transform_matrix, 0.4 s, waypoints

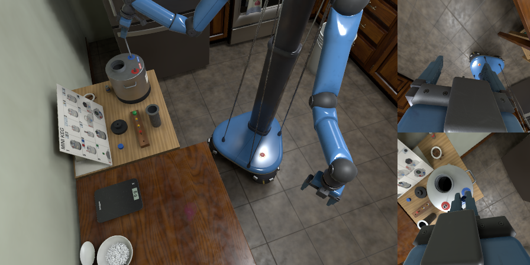R 356 -720 368, 21 -34 -92, -85 -52 0, 14. L 526 472 273, 0 0 -100, 0 -100 0, 94. Base. Camera 1040 321 1250, -41 -33 -85, -60 80 -3
right matrix: 0.481 -0.851 0.208 0.356 -0.781 -0.525 -0.339 -0.720 0.398 0.000 -0.918 0.368; gripper: 0.014
left matrix: 1.000 0.000 -0.001 0.526 0.000 -1.000 0.000 0.472 -0.001 0.000 -1.000 0.273; gripper: 0.094
base: 0.000 0.000 0.000

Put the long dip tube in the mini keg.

right matrix: 0.481 -0.851 0.210 0.356 -0.781 -0.525 -0.339 -0.720 0.399 -0.001 -0.917 0.304; gripper: 0.000
